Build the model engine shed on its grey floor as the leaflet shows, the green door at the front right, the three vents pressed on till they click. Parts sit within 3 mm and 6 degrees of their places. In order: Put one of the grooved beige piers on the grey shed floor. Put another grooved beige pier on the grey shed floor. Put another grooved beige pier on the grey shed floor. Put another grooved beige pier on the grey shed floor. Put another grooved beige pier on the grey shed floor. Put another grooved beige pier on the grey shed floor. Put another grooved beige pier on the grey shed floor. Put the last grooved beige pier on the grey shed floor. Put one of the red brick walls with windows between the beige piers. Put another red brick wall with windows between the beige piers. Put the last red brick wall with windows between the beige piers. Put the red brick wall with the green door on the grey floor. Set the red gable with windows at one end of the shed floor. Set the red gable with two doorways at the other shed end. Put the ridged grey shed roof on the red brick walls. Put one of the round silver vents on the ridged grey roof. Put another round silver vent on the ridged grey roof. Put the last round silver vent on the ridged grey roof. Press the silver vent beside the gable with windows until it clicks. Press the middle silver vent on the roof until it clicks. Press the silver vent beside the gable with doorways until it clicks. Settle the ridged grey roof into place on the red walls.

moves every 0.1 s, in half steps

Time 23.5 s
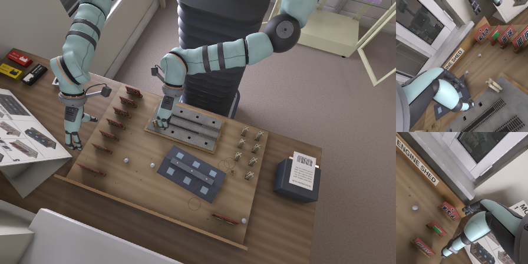C566 R418648312501600500467500406080t513490603i518589604m503590605e435594407 L481658327502600494531505595020t513483605i513438605m506463561e555592361

L599498462502502501500e594496460
L599498462504502501500e594492467
L600498460e591486474
L598498460502500501500e586484481
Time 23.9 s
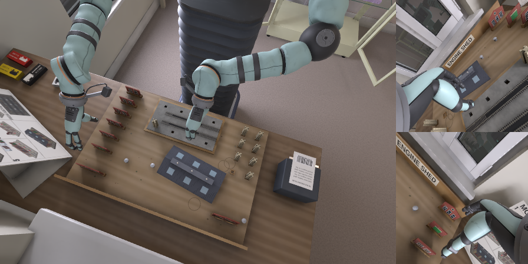C566 R419647312500600500467500406080t513490603i518589604m503590605e435594407 L503658318501600496532503595020t513483605i513438605m506464562e577590353

L598496462502500501500e582480486
L598498462502502501500e581476489
L598498460502502501500e577474494
L598498462e572472497
